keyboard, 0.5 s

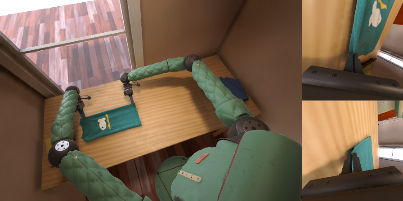R -146 974 498, 25 61 -75, 20 -79 -58, 6. L -507 970 375, 22 72 -66, 23 -69 -68, 4. Base. Camera 1001, 0 88 47, 100 0 0

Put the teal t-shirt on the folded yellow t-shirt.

R> a2 r10 w4 z24 L> a2 r9 w4 z26
